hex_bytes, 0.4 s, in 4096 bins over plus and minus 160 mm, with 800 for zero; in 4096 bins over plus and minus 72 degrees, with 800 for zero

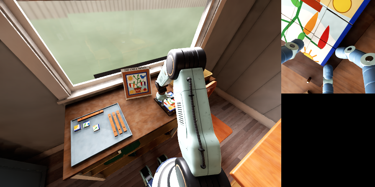R 197 678 544, 20 97 11, -84 23 -49, 50, tips 0 -53 146, 20 11 147, -20 12 147. Base. Camera 717, 0 72 69, 100 0 0

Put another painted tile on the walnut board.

7EA8356BB7F57FF82BA6C800800800800800800800800800800800800
